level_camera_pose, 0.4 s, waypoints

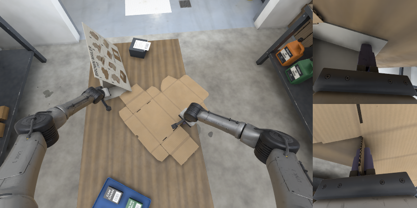R 171 834 232, -7 100 3, -68 -6 73, 3. L -334 847 424, 6 87 50, -95 21 -25, 0. Base. Head 3 68. Camera 1669, 0 92 38, 100 0 0
R543709308493600503432494573003 L416712356506587550405521475000 B500500500 E500500

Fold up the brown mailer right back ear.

R554710320500600500421500561000 L414715355502587550405517474000
